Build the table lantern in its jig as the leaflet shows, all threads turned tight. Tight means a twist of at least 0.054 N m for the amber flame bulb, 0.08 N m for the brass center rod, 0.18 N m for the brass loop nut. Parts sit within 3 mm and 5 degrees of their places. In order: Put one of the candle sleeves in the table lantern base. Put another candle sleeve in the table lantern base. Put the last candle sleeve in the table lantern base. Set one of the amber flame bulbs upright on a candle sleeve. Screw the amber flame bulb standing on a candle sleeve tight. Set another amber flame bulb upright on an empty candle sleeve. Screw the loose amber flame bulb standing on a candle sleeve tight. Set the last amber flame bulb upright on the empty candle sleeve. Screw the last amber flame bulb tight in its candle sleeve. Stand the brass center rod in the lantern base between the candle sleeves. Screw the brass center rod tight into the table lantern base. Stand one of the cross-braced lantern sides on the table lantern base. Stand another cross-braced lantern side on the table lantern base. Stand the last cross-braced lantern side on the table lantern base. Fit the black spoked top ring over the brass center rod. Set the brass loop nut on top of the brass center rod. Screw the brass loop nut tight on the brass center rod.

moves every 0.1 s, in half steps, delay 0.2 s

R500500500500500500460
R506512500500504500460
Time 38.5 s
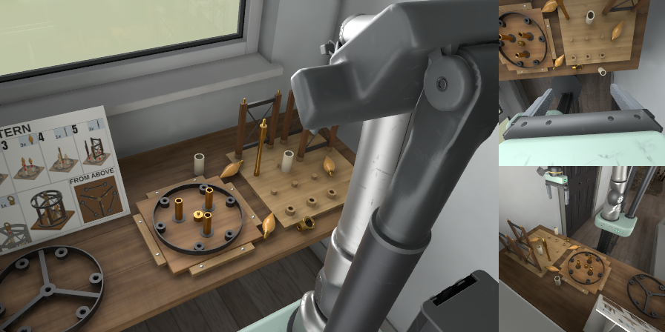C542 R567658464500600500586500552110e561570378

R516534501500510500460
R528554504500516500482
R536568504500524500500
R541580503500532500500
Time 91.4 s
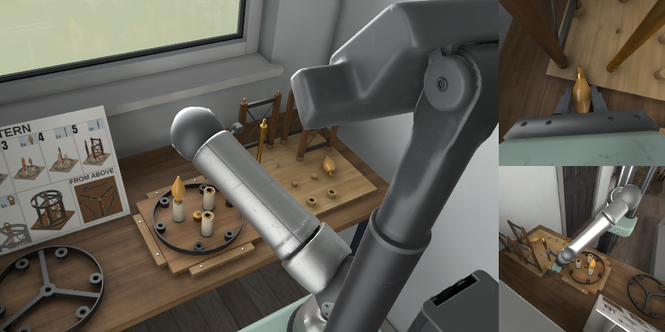C542 R512739506535585539575500433033e491631413

hold
R498478499499500502500
R499454498498502506500
R495442488492504521500
R492446477484506533500
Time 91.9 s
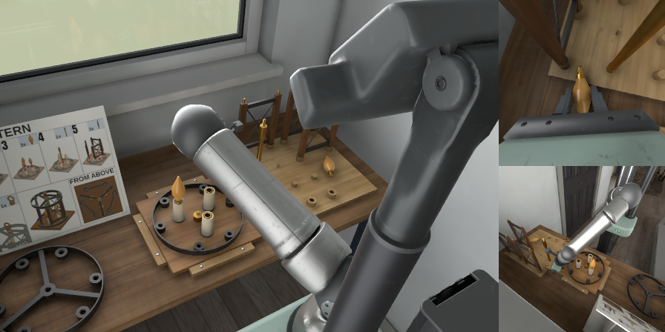C542 R512734505533586539574501433033e492626412

R489446466479508542500
R483448458475510549500
R482450455473510550500
R482452455473510550500
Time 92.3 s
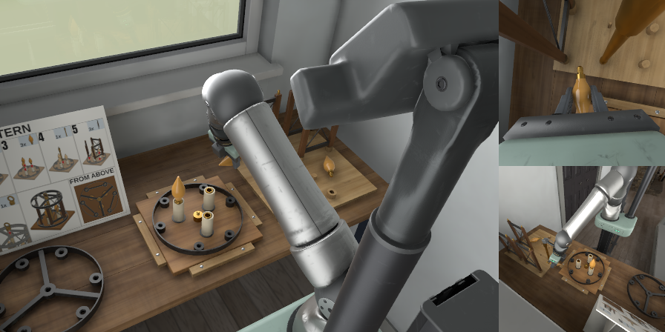C542 R509722498508597524568513428033e512606416

R480456455471510550500
R482456455469510549500
R479454457469510549500
R477456456467510549500
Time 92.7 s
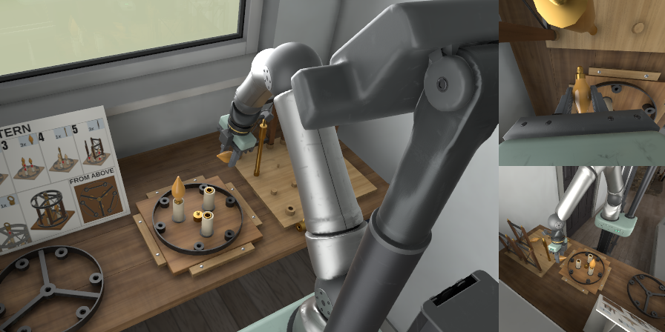C542 R505712489474596505556519420033e534596419

R476458453466508546500
R475460449466508546500
R472464444464508546500e542506514
R471474442464506546500
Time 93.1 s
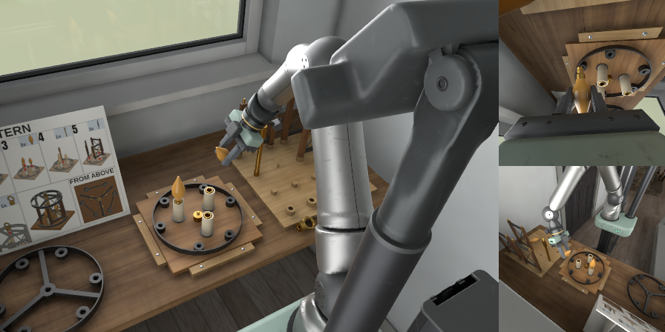C542 R500703478442580486544516412033e548595421

R469494441464504544500
R475514449466504538500
R482530468473504530500
R492534485481502522500
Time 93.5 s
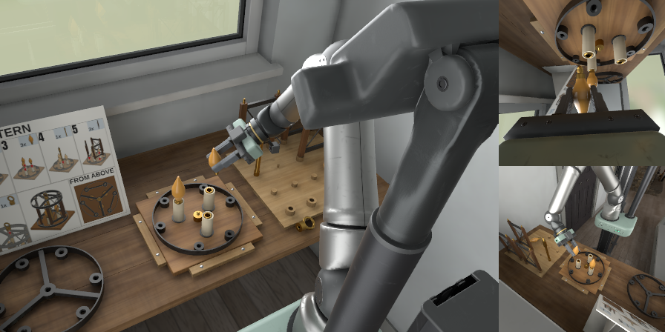C542 R494701466420553471537504407033e555600427

R497522495
hold
R501500498500500500500
hold
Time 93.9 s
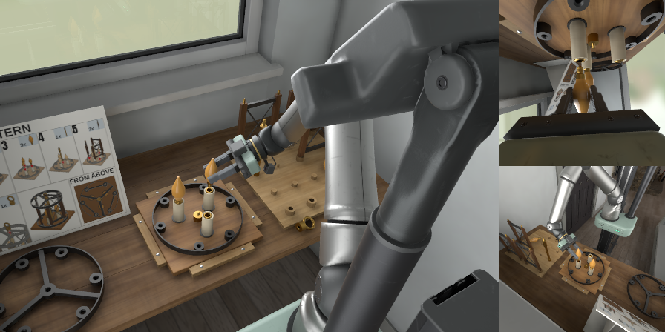C542 R493706464415542467536500407033e558607433

R500502500
R498504499501500498500
R499508498501500496500
R501512498
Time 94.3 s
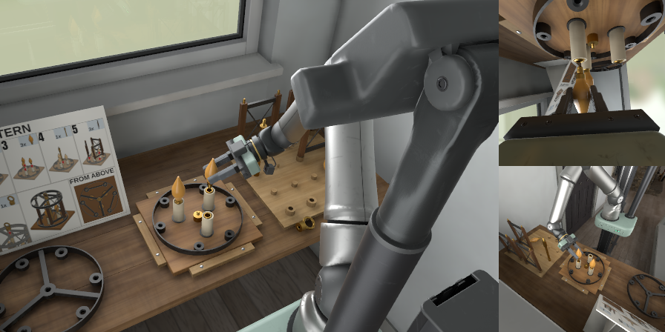C542 R493706464415542467536500407033e557607433

R500514500
R500514500
R500512500
R500510500
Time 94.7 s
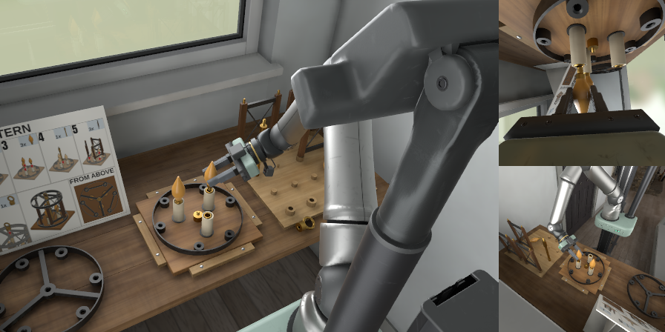C542 R493709464416544468536500407033e557608434

R502508501
hold
hold
R500500500
